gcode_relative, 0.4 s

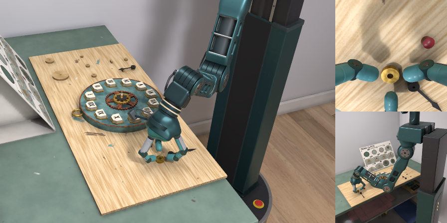R 507 123 22, 0 1 -100, -100 9 0, 35, tips 0 -26 137, 22 13 136, -22 13 136. Base. Camera 1219 749 889, -61 -53 -60, -70 71 9

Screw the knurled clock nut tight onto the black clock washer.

G91 G1 X0.6 Y1.5 Z-12.0 A0.0 B0.0 C0.0 S21.5
M100 (thumb) 0.0 6.0 -0.1
M100 (index) -5.2 -3.2 0.0
M100 (middle) 5.4 -3.3 0.1
